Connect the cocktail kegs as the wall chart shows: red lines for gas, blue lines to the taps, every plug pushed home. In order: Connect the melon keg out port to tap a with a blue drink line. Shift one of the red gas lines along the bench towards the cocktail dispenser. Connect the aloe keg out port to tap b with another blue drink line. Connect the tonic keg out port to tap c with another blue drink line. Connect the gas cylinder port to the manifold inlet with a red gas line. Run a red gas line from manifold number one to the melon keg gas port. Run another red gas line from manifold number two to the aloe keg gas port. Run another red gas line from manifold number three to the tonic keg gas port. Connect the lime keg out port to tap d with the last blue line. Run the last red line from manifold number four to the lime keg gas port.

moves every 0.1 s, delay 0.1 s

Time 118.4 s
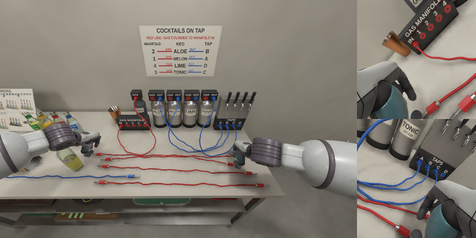C538 R570638341500600499525501597012t525536634i526581635m509554593e661560255 L375638358476597499500499400011t525464633i526419635m509446592e326553239 E500538

hold
R496507501t500498500i500502500 L505505500t500502500i500498500e501499505
R492513502 L509512501
R492519503500499500500 L509517501
R495519503 L506519501
R498518501 L503517500
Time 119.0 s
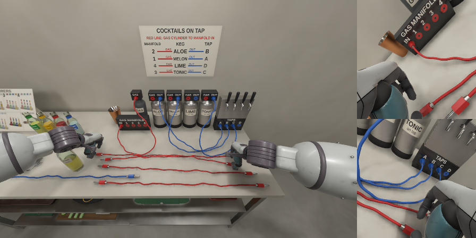C538 R568642342500600499524501597014t524534634i526582635m509554593e659563258 L378642358476597499500499400014t524466633i526417635m509446592e327554242 E500538

R499515499 L501514499
R500511499e498501503 L500511499
R500509499 L501508500
L501504501
R499502500 L500502500
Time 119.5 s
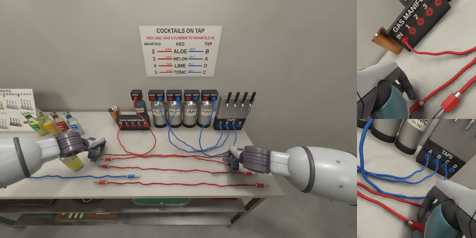C538 R567649342500600499524501597014t524534634i526582635m509554593e658565260 L379649358476597499500499400014t524466633i526417635m509446592e328556244 E500538

hold
R500500500
Rt500502500i500498500 Lt500498500i500502500
Rt500505500i501495500 Lt500495500i501505500
hold
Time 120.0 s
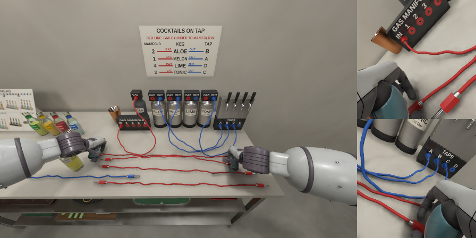C538 R567650342500600499524501597014t524534634i526582635m509554593e658565260 L379649358476597499500499400014t524466633i526418635m509446592e328556244 E500538

Ri501495500 Li500505500
Ri500495500 Li500505500
Rt500501500i500495500 Li500505500
Rt499502500i500495500 Lt500498500i501505500
Rt500504500i501495500 Lt500497500i501505500
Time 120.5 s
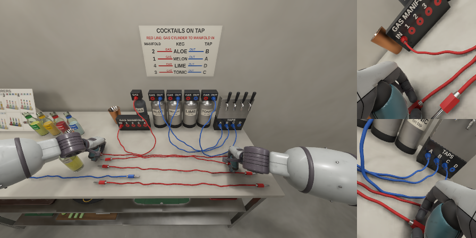C538 R567650342500600499524501597004t525539634i527573636m509554593e658565260 L379649358476597499500499400004t525461633i527427636m509446592e328556244 E500538

Rt500500499i500499500 Lt499496500i500502500
Rt501503498i501497498m500500499 Lt500497498i500503498
Rm500500497 Lt501496497i501504497m500500498
Rt500505498i500496498 Lt501494497i501506497m500500496
Rt500504499i500496499m500500497 Li501507498
